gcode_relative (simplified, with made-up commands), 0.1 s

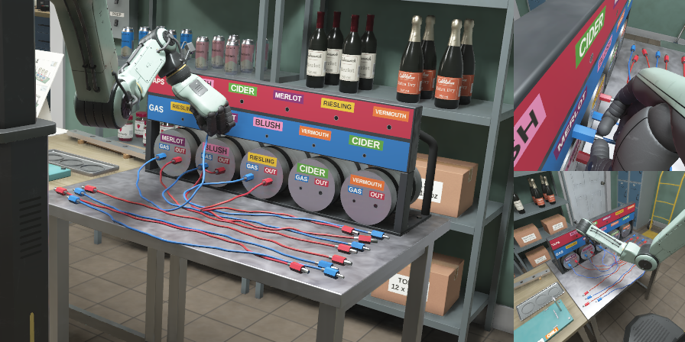R 663 88 164, 45 11 -89, -3 -99 -14, 0, tips 22 45 128, 24 71 130, 8 52 89, -14 48 80. Base. Camera -861 -984 558, 82 51 -25, 54 -84 7

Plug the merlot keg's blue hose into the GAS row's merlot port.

G91 G1 X-5.2 Y-1.0 Z0.1 A0.0 B0.0 C0.0 S3.1
M100 (thumb) -1.0 -5.6 2.0
M100 (index) -1.1 4.4 0.0
